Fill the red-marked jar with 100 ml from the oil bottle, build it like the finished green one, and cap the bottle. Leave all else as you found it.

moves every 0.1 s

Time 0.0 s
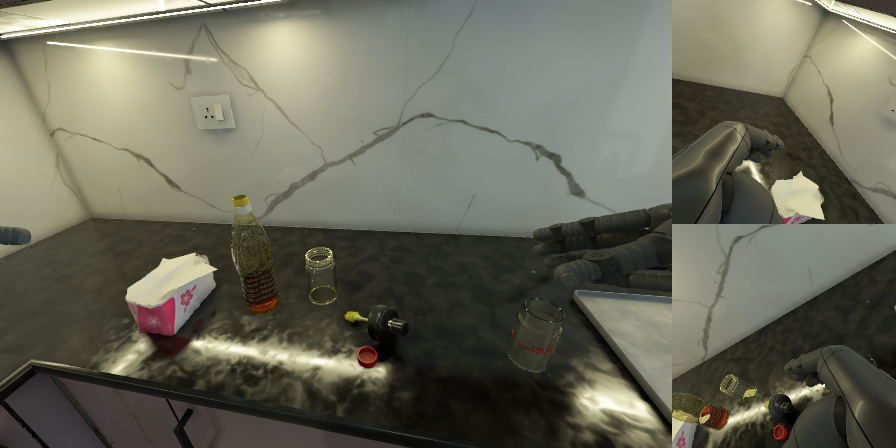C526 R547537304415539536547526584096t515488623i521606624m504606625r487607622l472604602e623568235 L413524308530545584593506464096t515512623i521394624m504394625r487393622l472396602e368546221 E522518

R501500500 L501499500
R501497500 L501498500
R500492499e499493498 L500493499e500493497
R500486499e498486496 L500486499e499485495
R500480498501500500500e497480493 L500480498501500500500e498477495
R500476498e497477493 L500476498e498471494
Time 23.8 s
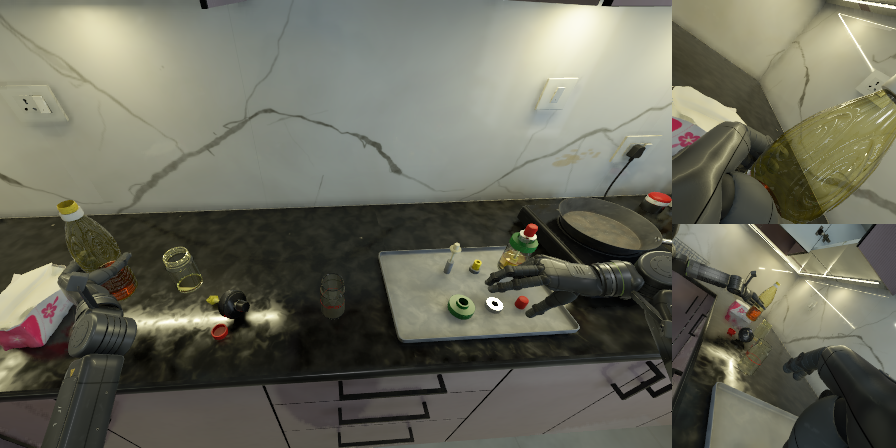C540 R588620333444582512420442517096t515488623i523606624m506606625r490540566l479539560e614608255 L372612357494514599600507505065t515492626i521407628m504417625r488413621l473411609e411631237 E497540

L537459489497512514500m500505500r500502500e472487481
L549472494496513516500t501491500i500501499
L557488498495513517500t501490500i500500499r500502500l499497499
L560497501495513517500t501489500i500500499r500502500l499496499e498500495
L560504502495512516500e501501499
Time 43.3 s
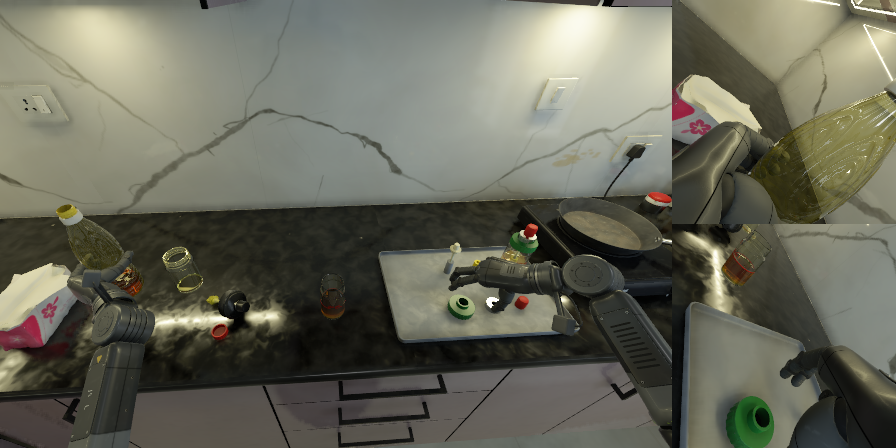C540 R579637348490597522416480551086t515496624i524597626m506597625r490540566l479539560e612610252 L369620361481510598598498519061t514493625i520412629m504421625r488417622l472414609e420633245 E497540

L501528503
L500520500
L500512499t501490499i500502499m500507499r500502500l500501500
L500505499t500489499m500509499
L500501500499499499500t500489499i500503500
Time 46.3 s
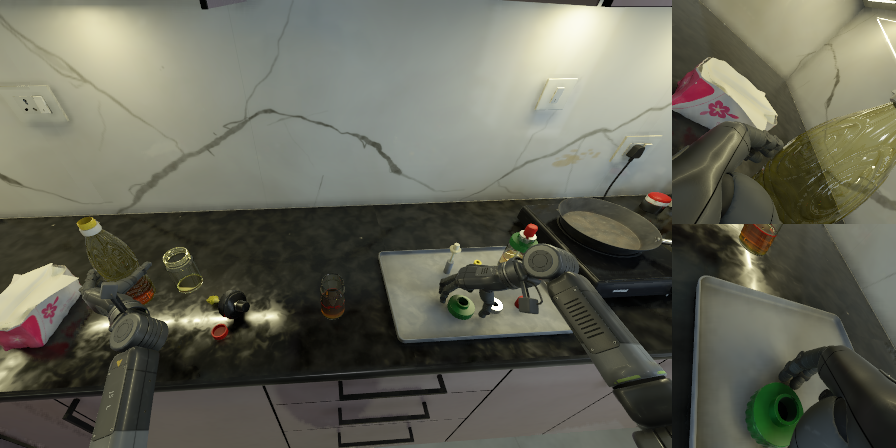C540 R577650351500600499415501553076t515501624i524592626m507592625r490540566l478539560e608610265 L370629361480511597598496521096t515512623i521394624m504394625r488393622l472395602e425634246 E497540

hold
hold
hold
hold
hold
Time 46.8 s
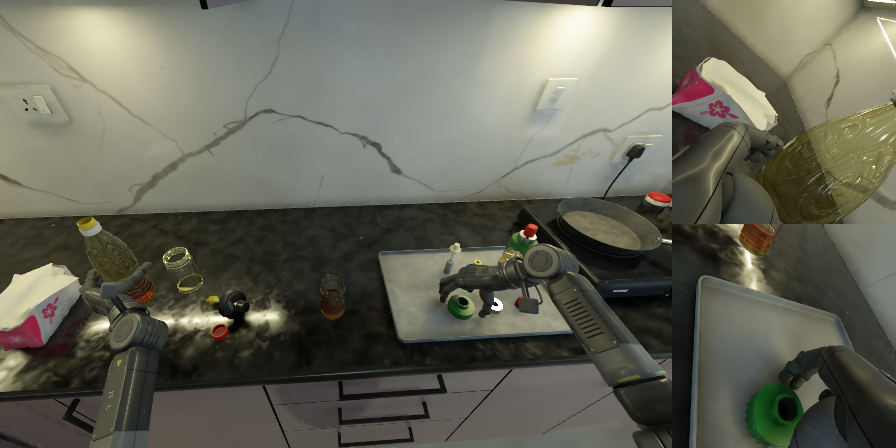C540 R577650351500600499415501553076t515501624i524592626m507592625r490540566l478539560e608610265 L370629361480511597598496521096t515512623i521394624m504394625r488393622l472395602e425634246 E497540

hold
hold
hold
Rt500504500i500497500m500497500 L503495485
Rt500506500i500496500m500495500 L506490469e499504469
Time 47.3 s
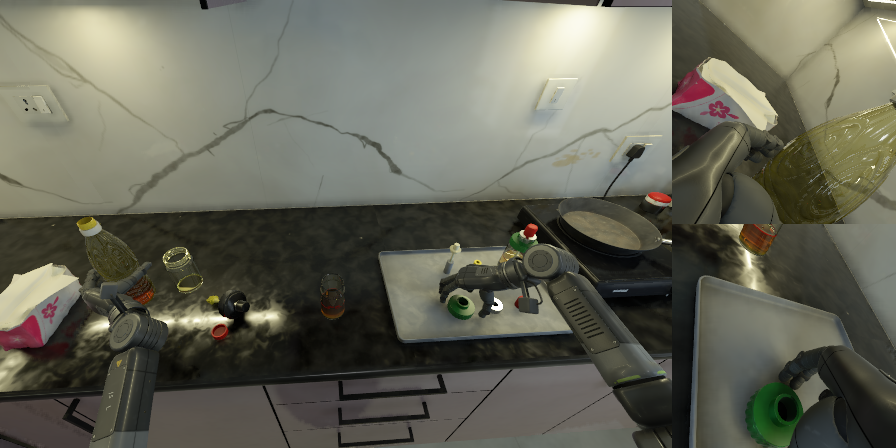C540 R577650351500600499415501553075t515502624i524592626m507592625r490540566l478539560e608610265 L370628360480511597598496521096t515512623i521394624m504394625r488393622l472395602e425634244 E497540

Ri500496500 L510485453e500505453
Rt500505500i500496500m500495500 L514482447501502500500e501502447
Rt500505500i500496500m500495500 L527483451501506500500e504500445
Rt500505500i500496500m500495500 L542485462501511501500e505497448
Rt500505500i500496500m500495500 L555490480500515501500e504496460
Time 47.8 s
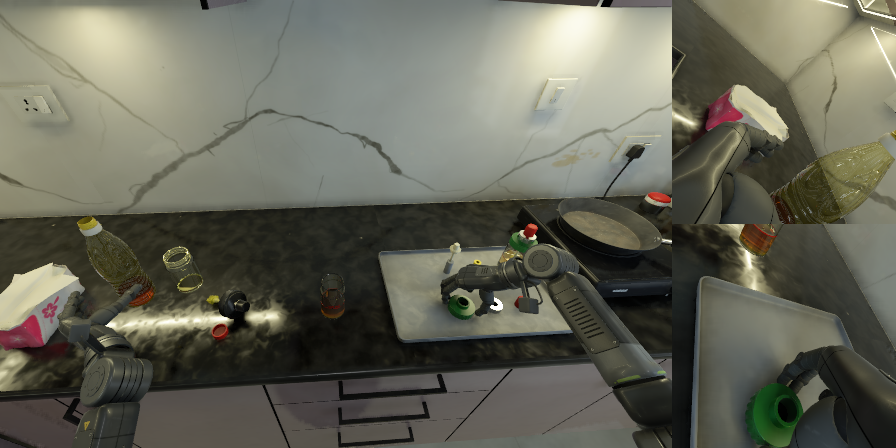C540 R577650351500600499415501553060t515510624i524585626m506584625r490540566l478539560e608610266 L381621338486511598599496514096t515512623i521394624m504394625r488393622l472395602e426635220 E497540

Rt500504500i500495500m500495500 L561493493500518501500e502495471
Rt500499500i500495500m499500500 L563496502500519501500e500495481
Rt500501500i500500499m500499500 L564497504500520501500e498496485
Rt501517498i499494499m500493498r500500498l500500498 L564497504500520501500e496497490
Rt502534493i499486498m500484496r500500497l501500497 L564496503500520500500e494497493
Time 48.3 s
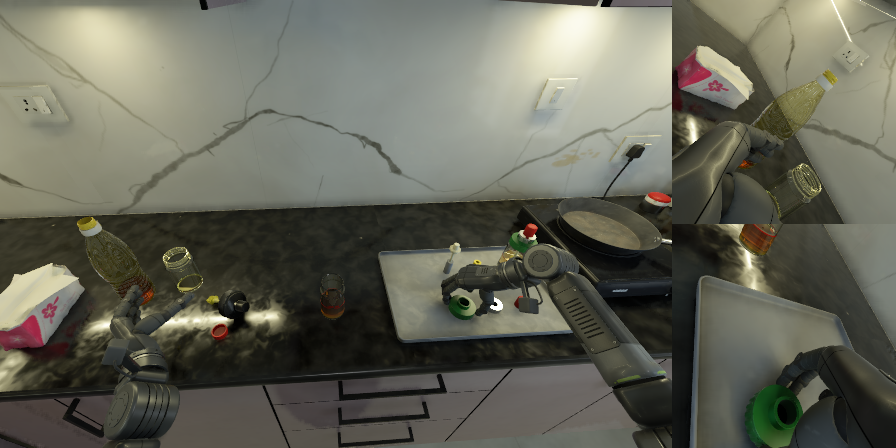C540 R577650351500600499415501553056t515511624i524583625m506582625r490540566l478539560e608610265 L413619337517511598599498483096t515512623i521394624m504394625r488393622l472395602e426633210 E497540

Rt504544487i498479497m499479494 L563496503500520500500e492498498
R499497501t503542488r500500497l501501497 L564495503500520501500e491498502
R499488501t504542487i498477496m500477493r500500497 L564496504500520501500e490500507
R498475501501499500500l500500498 L563498504500520501500e491500512
R492463500505496502500i498477496r500500497l500500498 L562505504500520500500e492502514
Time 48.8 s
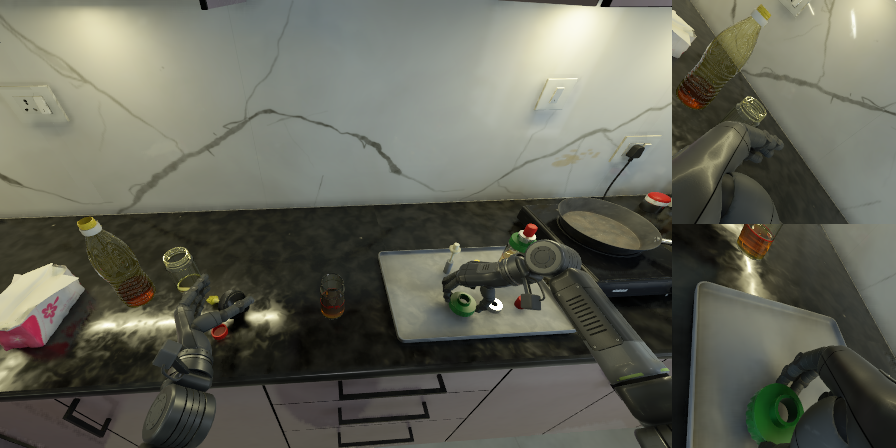C540 R577646351500600500415500553052t515514624i525582625m506581625r490540562l479540555e608609266 L446617338547511587588499453096t515512623i521394624m504394625r488393622l472395602e423633212 E497540

R484457498510491504500 L561512504500520500500e494502515
R474457497516485506500r500500497l500501498 L558522504500520501500
R467461497520481508500 L552530504500519501500
R463464497522479509500r500501498l500501498 L542535504500516500500
R461466497523477509500 L533535503499513500500
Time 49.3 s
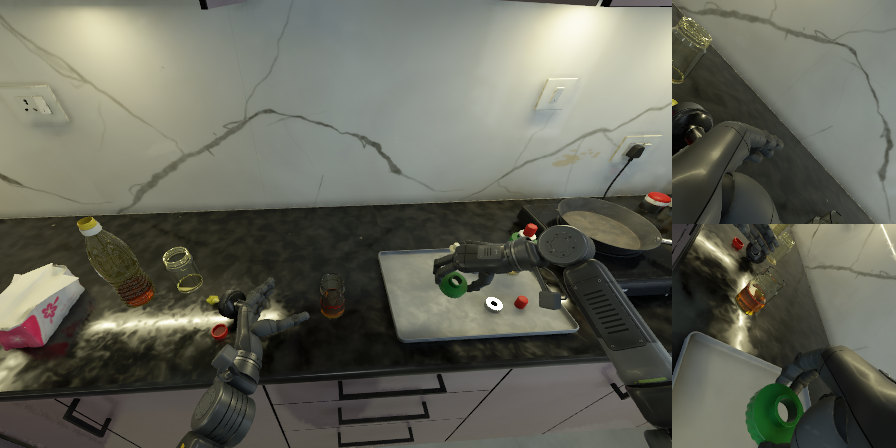C540 R565627351487596525406480528052t515514624i525582625m506581625r490540558l478541553e609609265 L474628339572512569569500428096t515512623i521394624m504394625r488393622l472395602e424634218 E497540

R459468498522476508500 L523530503499509500500
R456472499520474507500r499501499l500501499 L516522502500507501500
R450478499517472503500 L508512501
R446486500513470499500
R445493501507470494500t504543486r500501499
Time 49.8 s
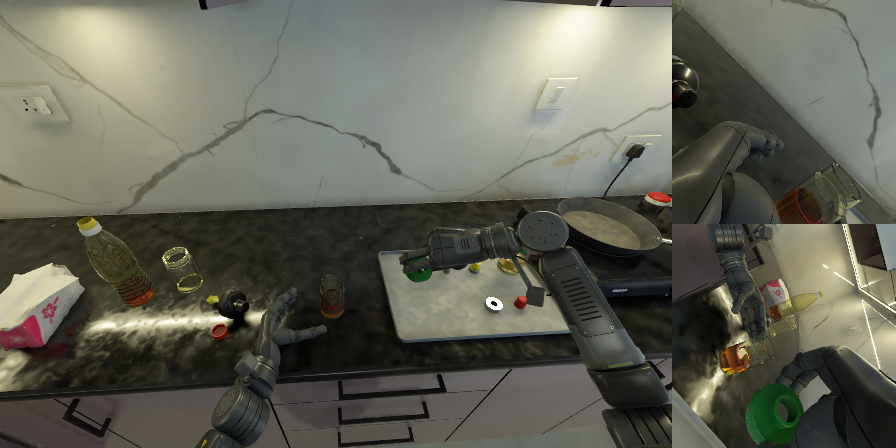C540 R542614351464583542407471477052t515514624i525582625m506581625r490541557l478542551e600611273 L482637339578512561561500421096t515512623i521394624m504394625r488393622l472395602e427635220 E497540

R445497502502470489500
R448499502497471485500 L499500501
R452499502494472482500
R456499502492474480500
R458499501491476479500e453459548 L499499499
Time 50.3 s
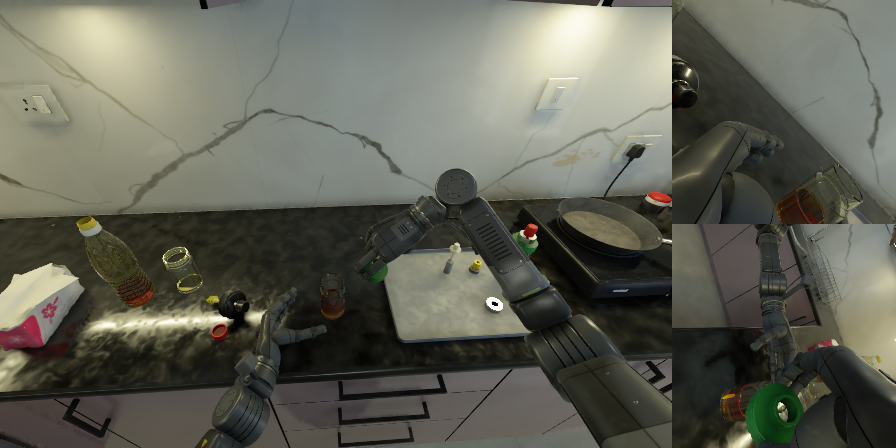C540 R518614351470593521424490436052t515514624i525582625m506581625r490542556l478542551e582600298 L482638339578512561562500421096t515512623i521394624m504394625r488393622l472395602e427635220 E497540

R459499501491477479500e454450544
R462500501491479480500e452446538
R466504501492482482500e448453528
R471507500494485486500e449465517
R478511500497491491500e463479508 Le495499502
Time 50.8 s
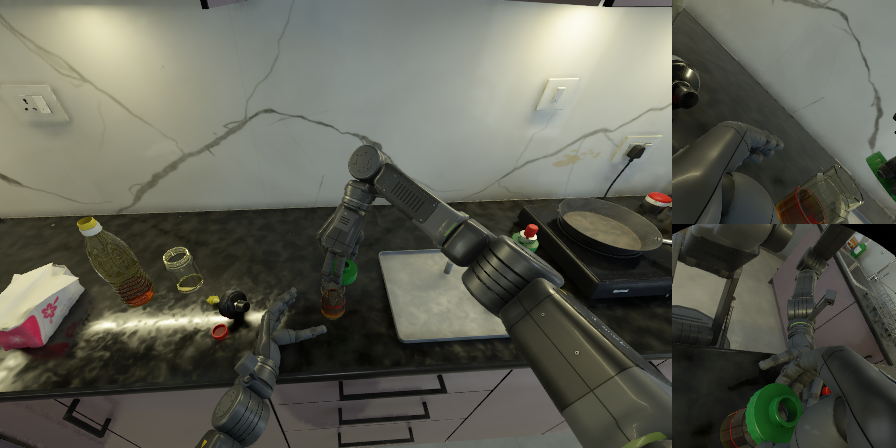C540 R502616351497600501449499414052t515514624i525582625m506581625r490542556l478542551e558578315 L482638339578512561562500421096t515512623i521394624m504394625r488393622l472395602e428635219 E497540

R486512499499496496500e479489504
R493509499e493496501
hold
hold
R501499499
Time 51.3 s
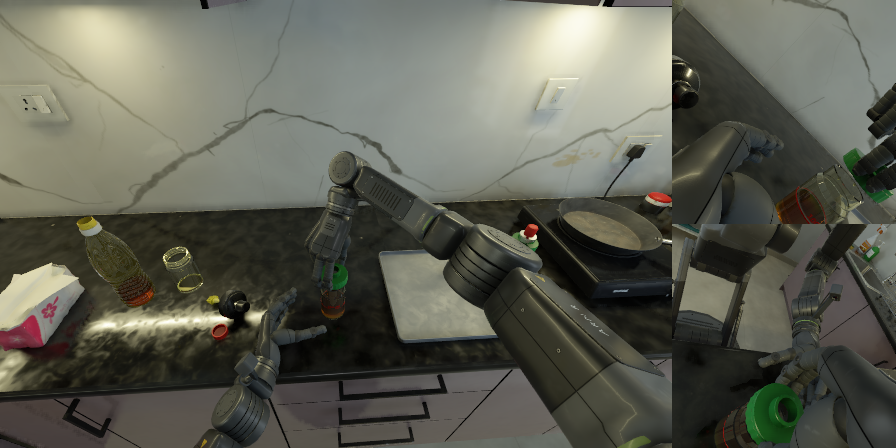C540 R498620351501600500452500412052t515514624i525582625m506581625r490542556l478542551e553575316 L482638339578512561562500421096t515512623i521394624m504394625r488393622l472395602e426635220 E497540

hold
hold
hold
R502499499
hold
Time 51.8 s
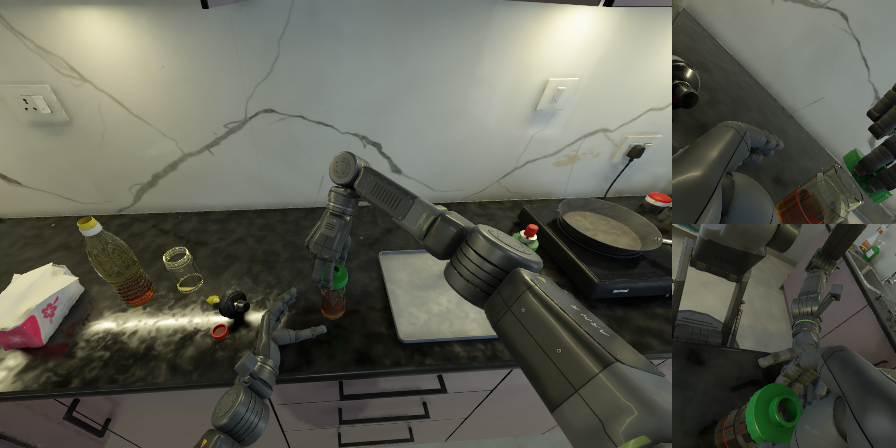C540 R498620351501600500452500412052t515514624i525582625m506581625r490542556l478542551e553575315 L482638339578512561562500421096t515512623i521394624m504394625r488393622l472395602e426635220 E497540

hold
hold
hold
hold
hold
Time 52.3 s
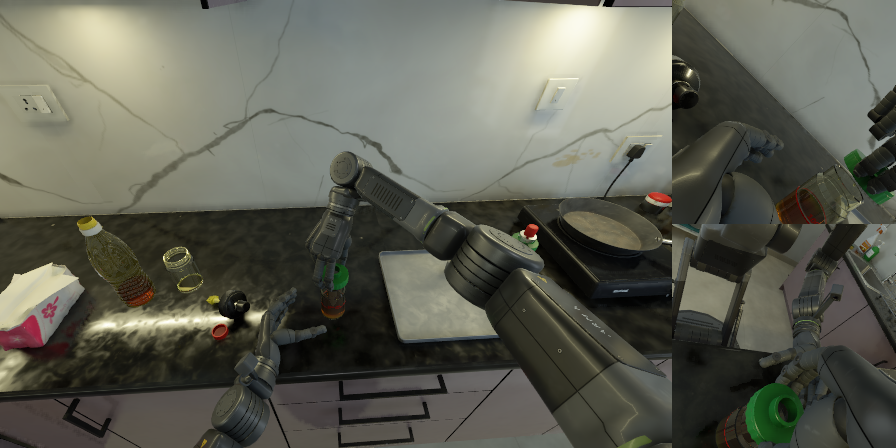C540 R498620351501600500452500412052t515514624i525582625m506581625r490542556l478542551e553575315 L482638339578512561562500421096t515512623i521394624m504394625r488393622l472395602e426635220 E497540

hold
hold
hold
R500499499
hold
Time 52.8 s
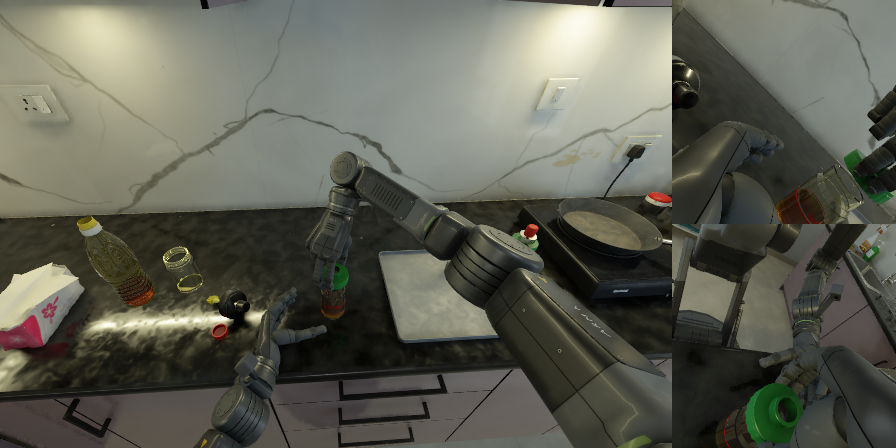C540 R498620351501600500452500412052t515514624i525582625m506581625r490542556l478542551e553575315 L482638339578512561562500421096t515512623i521394624m504394625r488393622l472395602e426635220 E497540

hold
hold
hold
hold
hold
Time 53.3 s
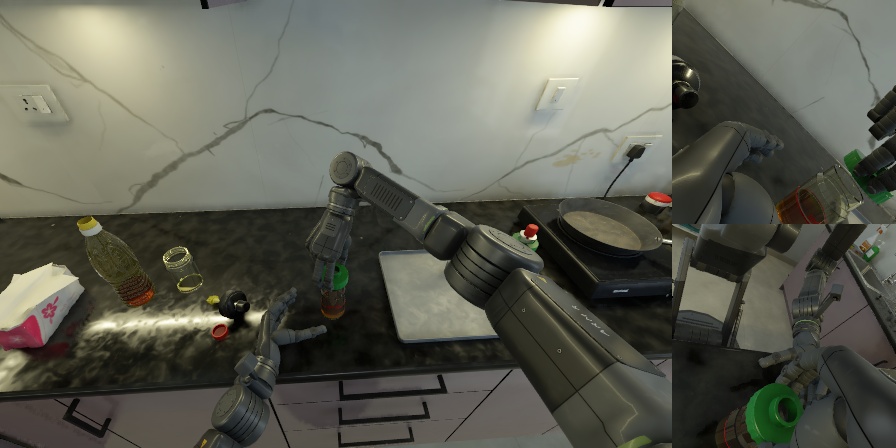C540 R498620351501600500452500412052t515514624i525582625m506581625r490542556l478542551e553575315 L482638339578512561562500421096t515512623i521394624m504394625r488393622l472395602e426635220 E497540

hold
hold
hold
hold
hold
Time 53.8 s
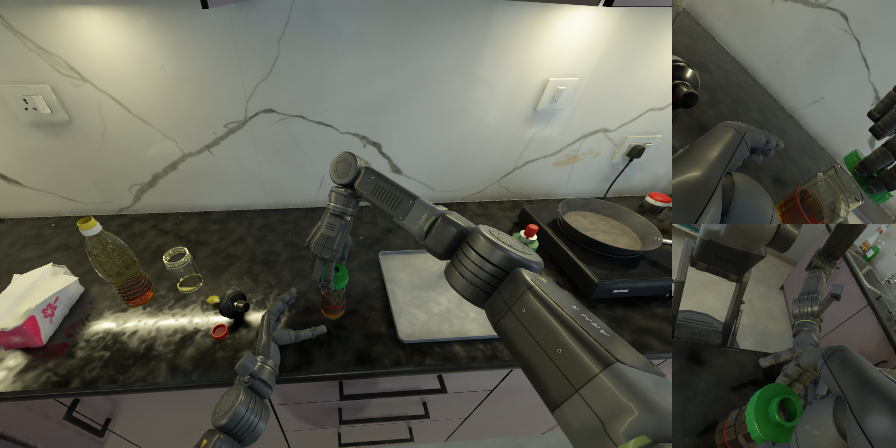C540 R498620351501600500452500412052t515514624i525582625m506581625r490542556l478542551e553575315 L482638339578512561562500421096t515512623i521394624m504394625r488393622l472395602e426635220 E497540

hold
hold
hold
Rt505543486i496477496m500477494r500501499
hold
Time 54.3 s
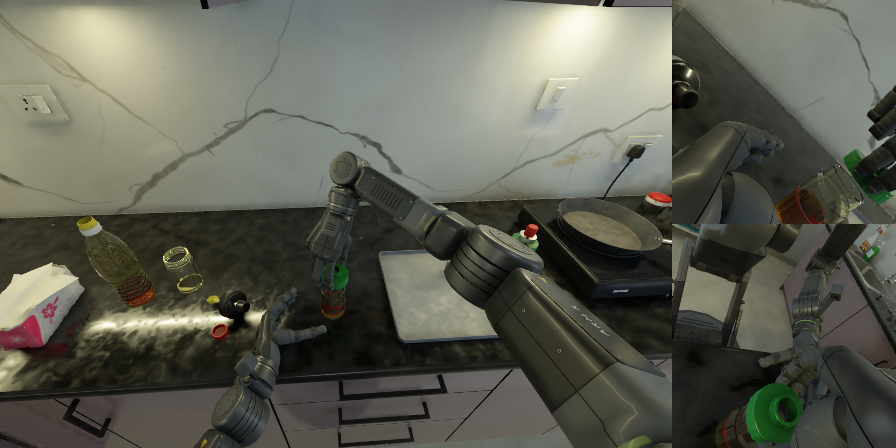C540 R498620351501600500452500412052t516514624i525582625m506581625r490542556l478542551e553575315 L482638339578512561562500421096t515512623i521394624m504394625r488393622l472395602e426635220 E497540

hold
hold
hold
hold
hold
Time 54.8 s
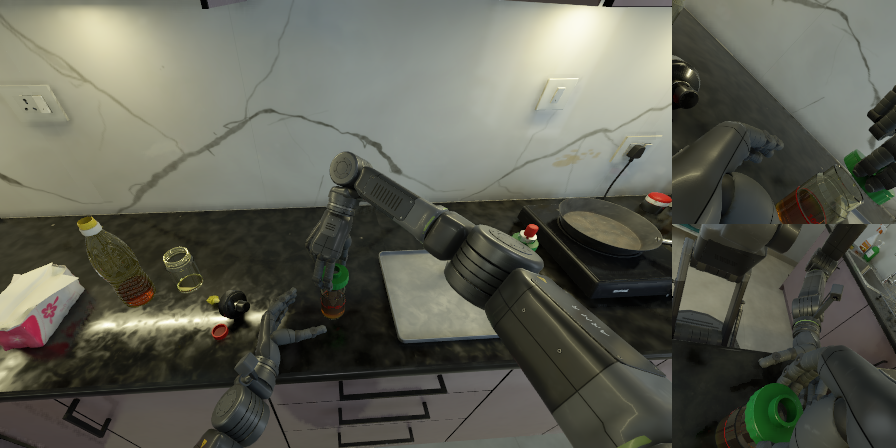C540 R498620351501600500452500412053t517514624i523582625m506581625r490543556l478542551e553575315 L482638339578512561562500421096t515512623i521394624m504394625r488393622l472395602e426635220 E497540

hold
Rt502543486m500478494
hold
hold
hold
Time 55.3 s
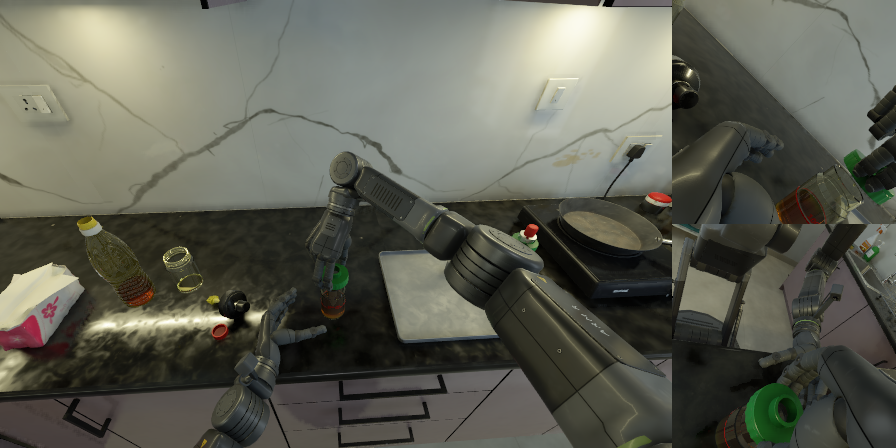C540 R498620351501600500452500412053t516514624i523582625m506581625r490543556l478542551e553575315 L482638339578512561562500421096t515512623i521394624m504394625r488393622l472395602e426635220 E497540

hold
hold
hold
hold
hold
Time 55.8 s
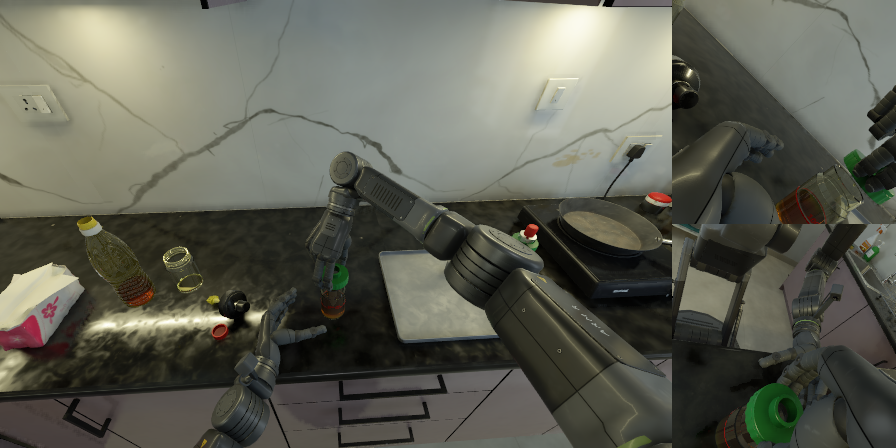C540 R498620351501600500452500412053t516514624i523582625m506581625r490543556l478542551e553575315 L482638339578512561562500421096t515512623i521394624m504394625r488393622l472395602e426635220 E497540

R498502497504500498500 L505500503t500489502i500505501m500506500r500505500l500504502
R495505496508500496500t502543486i498477496e508496501 L510501507i500511501m500512500r500511500l500508504
R496507496508500495500e507496501 L516501512t500490501i500512501m500513500r500512500l500508504
R499506497506500496500e505497501 L519501513t500494500i500510500m500511500r500511500
R500505498 L521502515t500495500i500504500m500505500r500505500l501506503
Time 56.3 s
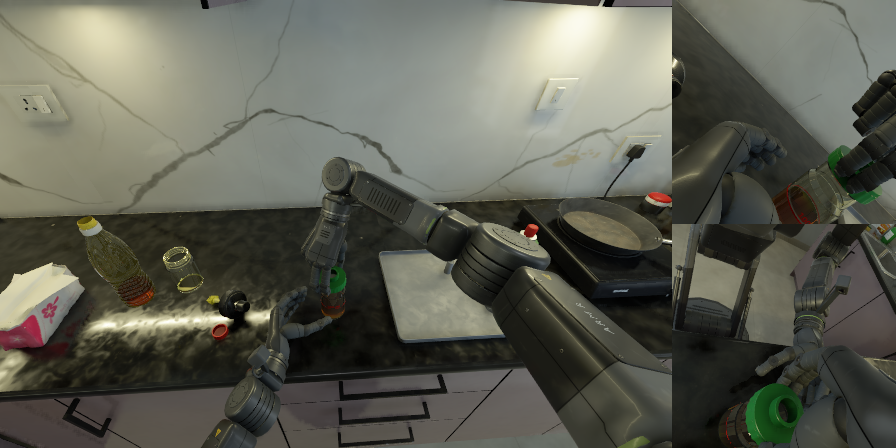C540 R497623350506599509452511413053t515514624i523582625m506581625r490543556l478542551e555574316 L487638343578512561561500421078t515501624i521407626m504407625r488406622l472403606e431636224 E497540

R500503499 L520502515t500494500i500502500r500503500
R501501500 L519502514t500483500i500508500m500504500
R501499501 L517502512t500499500i500501500m500501500
R501499502 L514501510
R501499502499500501500 L511500507
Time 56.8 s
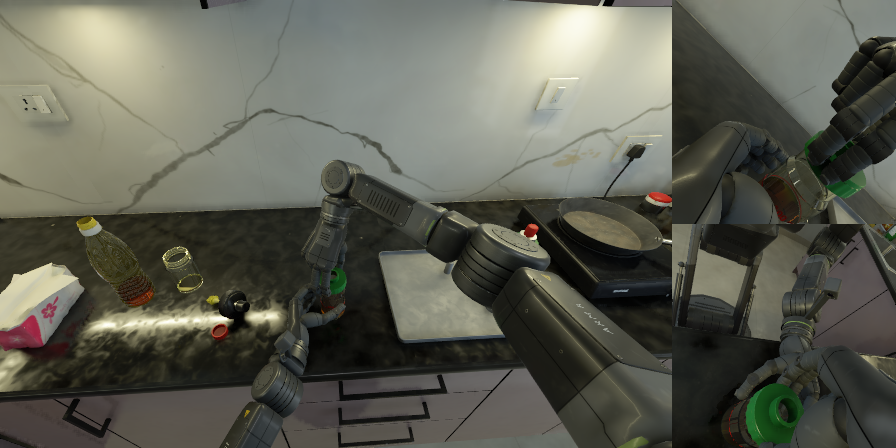C540 R497624351507599510452512413053t515514624i523582625m506581625r490543556l478542551e555575316 L496640350578512561561500421067t515493625i521411626m504411625r488409622l473408608e441637231 E497540

R502500501497500502500 L506500504
R502501501494500504500
R501502500493500504500 L500499499500500499500
R501504500494500503500
R500505499496500502500
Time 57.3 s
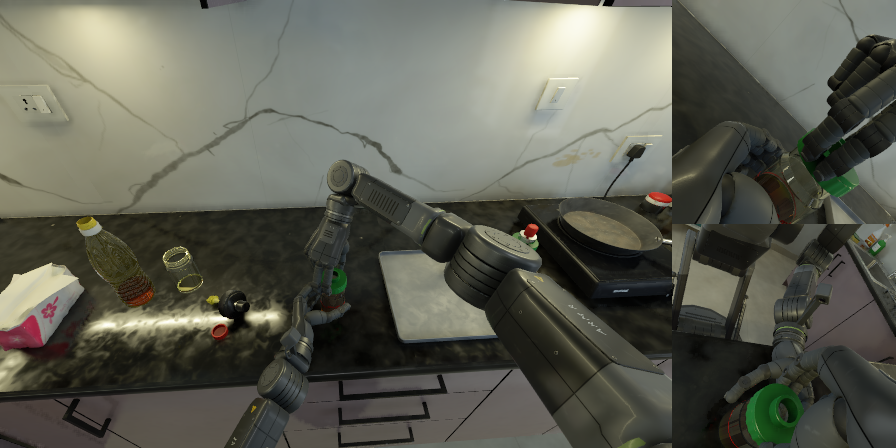C540 R497625351502600501452502412053t515514624i523582625m506581625r490543556l478542551e552575315 L497640351578512561561500421071t515496624i521410625m504410625r488409622l473408608e443637231 E497540

R500506499
R500504498
hold
hold
hold
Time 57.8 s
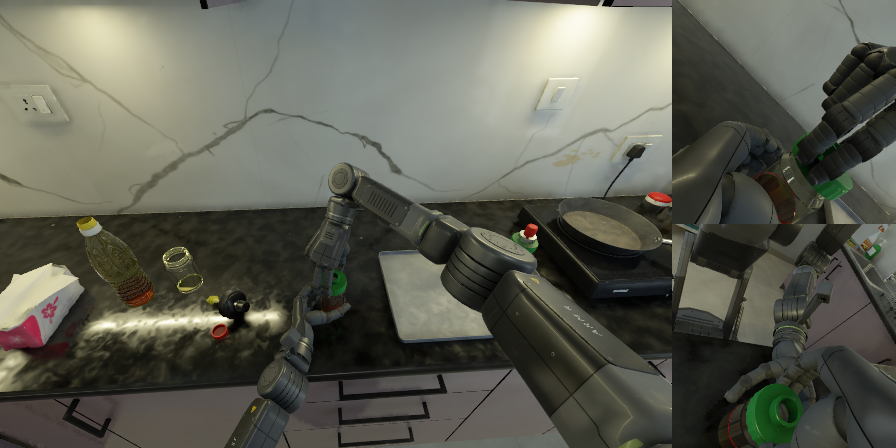C540 R497626351500600499452500412053t514514624i523582625m506581625r490543556l478542551e551576315 L497640351578512561561500421071t515496624i521410625m504410625r488409622l473408608e443637231 E497540

Lt500497500i500502500m500503500r500502500l500502501
Lt500495500i500504500m500505500r500505500l500505501
Li500504500m500505500
Lt500495500i500504500m500505500r500505500l499505500
Lt500495500i500505500m500505500r500505500l499505500
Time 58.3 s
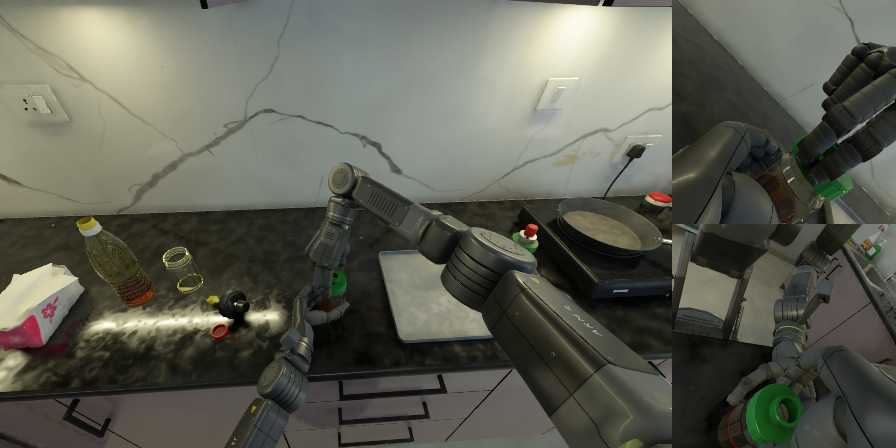C540 R497626351501600499452500412053t514514624i523582625m506581625r490543556l478542551e551576315 L497640351578512561561500421061t515491624i521414625m504415625r488414622l473414609e443637231 E497540

Lm500505500r500505500
Lt500496500i500505500m500505500r500505500l500505500
Lt500501500i500505500m500499500r499500500l500505500
Li500505500m500499500r500499500l500505500
Lt501485498i500507499m500504499r500502500l500502500
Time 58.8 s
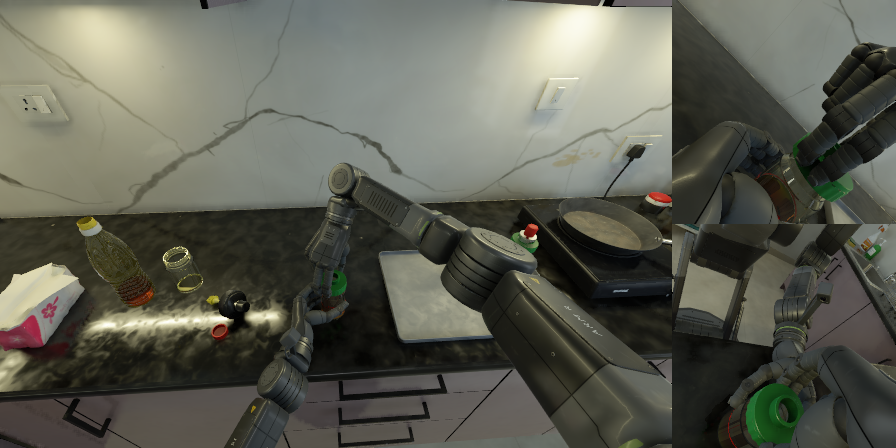C540 R497626351501600499452500412053t514514624i523582625m506581625r490543556l478542551e552576315 L497640351578512561562500421056t515490624i521419626m504417625r487417622l472421609e443637231 E497540

Lt502468494i500514498m500509499r500504500
Lt503456487i500522495m500513497r500506499l500503500
R500501499500503500500 Lt503459488r500506499
R500502499500518499500 Lt503458487i499525495m501515497l500504500
R501502500500535499500 Lr501506499
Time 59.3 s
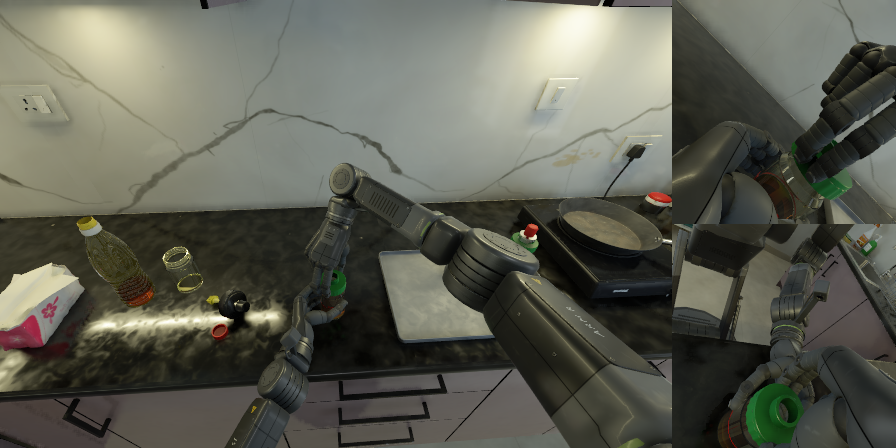C540 R497626351501600499445500416053t514514624i523582625m506581625r490543556l478542551e554577315 L497640351578512561561500421051t516486624i521420625m504419625r487418622l472422609e443637231 E497540

R503502499500549499500e556519489 Ll501504500
R503502499500555500500 Ll501504500
R503502499501558500500 L500499499
R502502499501559500500t506542486i498477496m499477493 L500499499499500500500
R502502498500557500500
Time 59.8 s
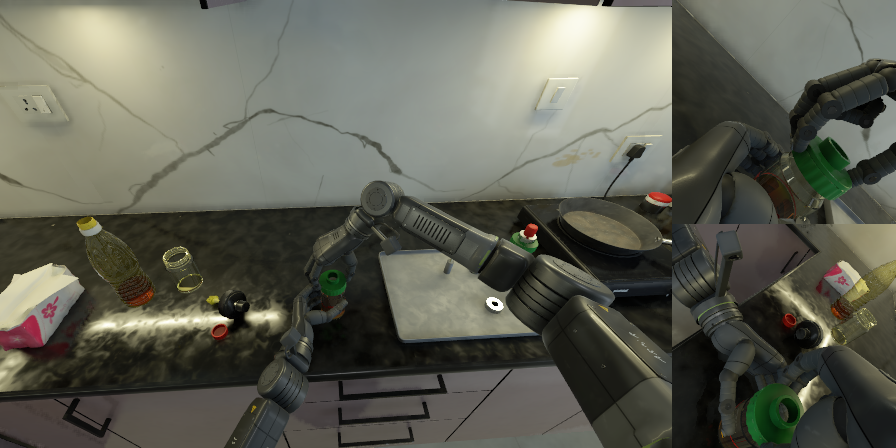C540 R497626351501600499401501489053t514514624i523582625m506581625r490543556l478542551e579585308 L497640351578512561561500421051t516486624i520420625m504420625r488418621l472422609e442637232 E497540

R502502498500554500500 L499499499
R501502498500552500500
R501502498500552500500
R501502497500553500500
R501502498500555499500
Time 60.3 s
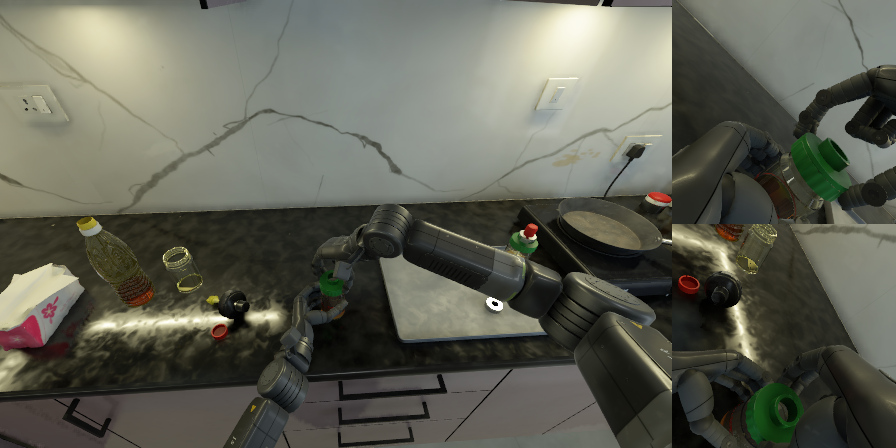C540 R497627351499600499428500569052t516514624i524582625m505581625r490543556l478542551e587588304 L497640351578512561561500421051t516486624i520421625m504420625r488419621l472422609e442637232 E497540

R500502498500558499500
R500502498500560499500
R500502498500561499500
R500502498500560499500
R499502497500555499500e450503508
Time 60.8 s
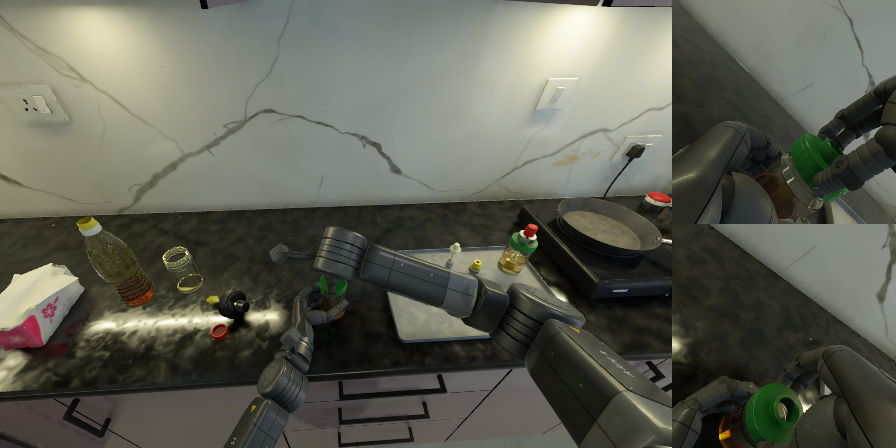C540 R497627351498600500516501599052t517514624i524582625m505581625r490543556l478542551e569596306 L497640351578512561561500421051t516486624i520421625m504420625r488419621l473422609e442637232 E497540

R499502497500548499500t502543486e458494509
R500501498500535499500e474481513
R500501499499518499500
R501501499
hold
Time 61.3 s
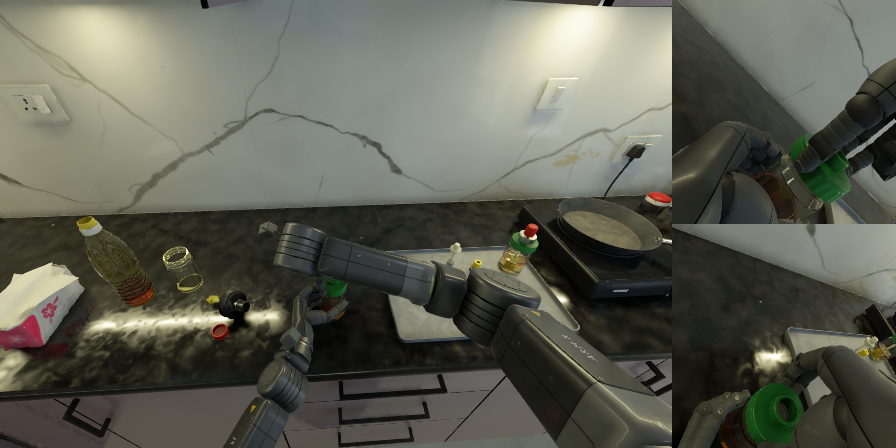C540 R497627350499600500561500580052t516514624i524582625m505581625r490543556l478542551e557591310 L497640351579512561561500421051t515487624i520421625m504420625r488419621l473422609e442637232 E497540

hold
Rt501535491i499481498m500482496
Rt500514498i499493500m500493499e502496502
Rt500499500i500501500m500501500
Rt500499500i499501500m500501500
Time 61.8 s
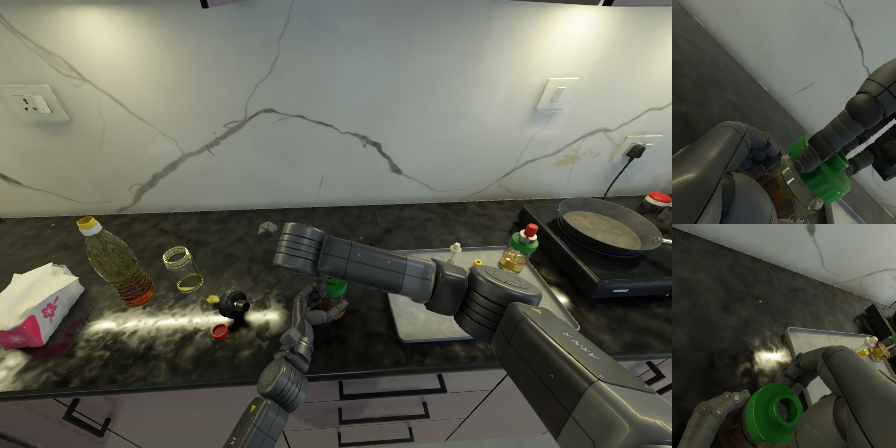C540 R497627350499600500561500580055t516513624i524583625m505582625r490543556l478542551e558590310 L497640351578512561561500421051t515487624i520421625m504420625r488419621l473422609e442637232 E497540

Rt500499500i500502500m500502500
Rt500499500i500502500m500502500
Rt500495500i500505500m500505500r500500501l500500501
Rt499493500i500507500m500505500r500499504l501498503
R500498499t499495500i500504500m501503500r500497505l501497504
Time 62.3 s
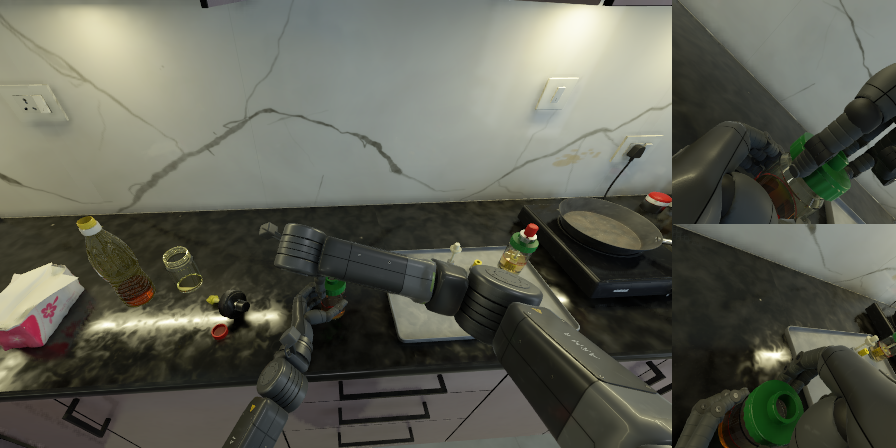C540 R497627350499600500561501580065t517508624i524589625m506587625r490542557l478542552e558590310 L497640351578512561561499421051t516487624i520421625m504420625r488419621l472423609e442637232 E497540

Rt499499500i499500500m501500500r500498506l500499504
Ri500497500r500499503l500499502e501496501
Ri500496500r500500502l500500502
R500498500500499500500t499501500r500500502e503491504
R500499500500485500500l500500502e518481507 Lt501457487i500524495m500513497r500505500
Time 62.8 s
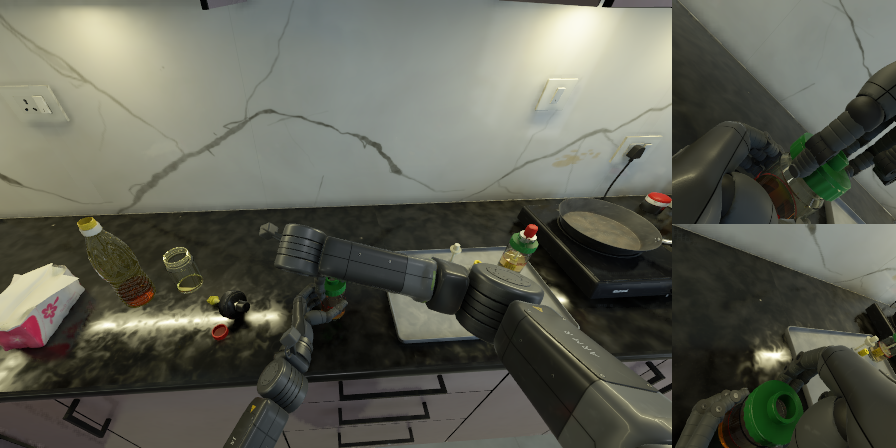C540 R497627350499600499560501580065t516506624i524587625m506587625r490540563l478540557e558589311 L497640351578512561561500421051t516487624i520421625m504420625r488419621l473423609e442637232 E497540

R501498500500467500500r500500502
R502499500500453501500r500500502l500500502e546480500
R502500499500446501500r500500502e551491492
R502499499500442501500l501500501
R501499500500441501500
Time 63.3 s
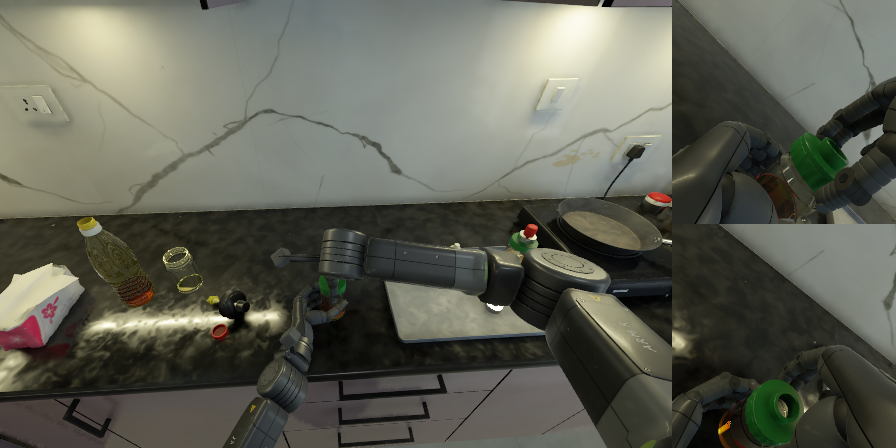C540 R498628350500600499491501600065t515507624i524587625m507587625r490540566l478540559e578581310 L497640351578512561561499421051t516487624i521421625m504420625r487419622l472423609e442637232 E497540

R500498500500444501500
R499498500500446501500
R499499501500450501500e517485497
R499499501500454502500 Lt500457486r500506499
R499499501500456502500i500498500
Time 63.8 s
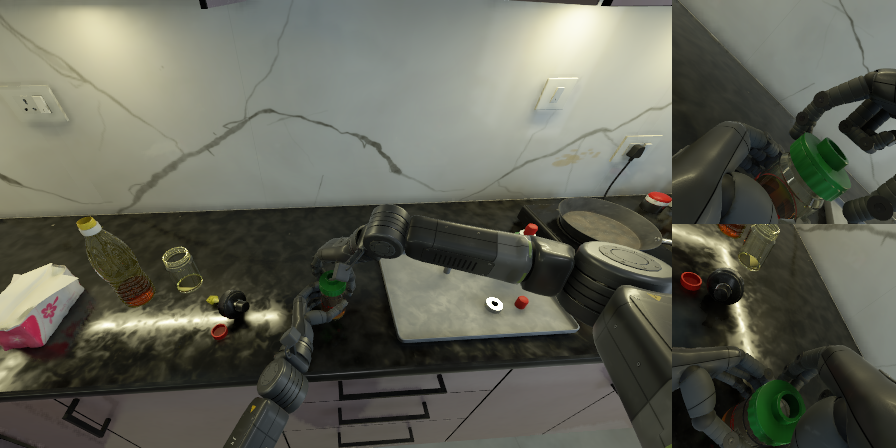C540 R498627351501600498418501557065t515507624i524587625m506587625r490540566l479540559e589575307 L497640351578512561561500421051t516487624i521421625m504420625r487419622l472423609e442637232 E497540

R499498501500456501500
R498499501501455501500
R498499500500453501500
R498500499500448500500
R498499499500444500500
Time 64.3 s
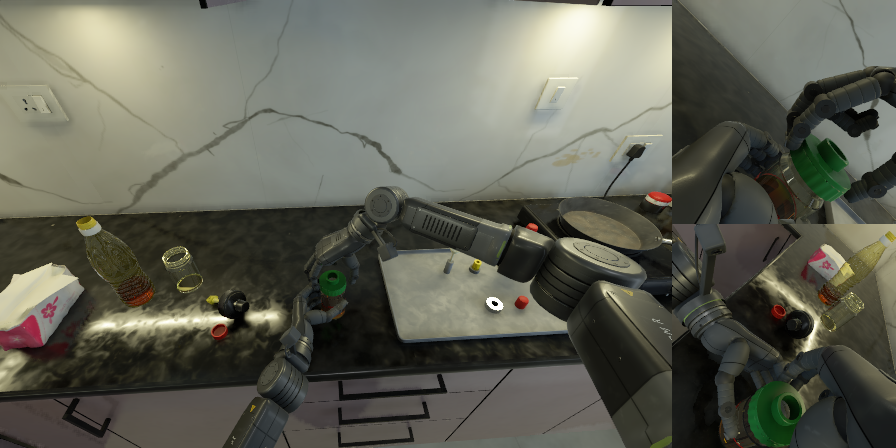C540 R498627351501600498401500484065t515507624i524586625m507587625r490540566l479540559e580576311 L497640351578512561561500421051t516487624i521421625m504420625r487419622l472423609e441637232 E497540

R498499499500441500500e442492516
R498498499500444501500i499500500
R498498499501452501500i500501500e445486510
R499499499501465500500
R500499499501481499500
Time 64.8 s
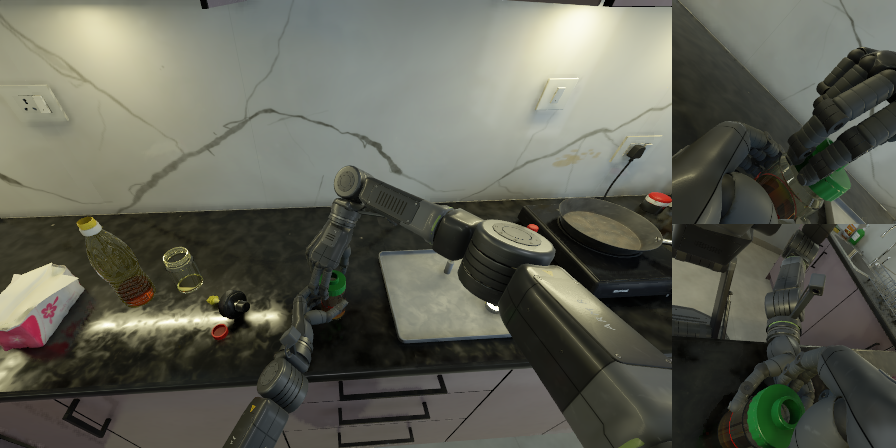C540 R497627351500600499446499416065t515507624i524586625m507587625r490540566l479540559e555573316 L497640351578512561561499421051t516487624i521421625m504420625r487419622l472423609e442637232 E497540

hold
Lt499457487
R501499500500500500500
hold
hold
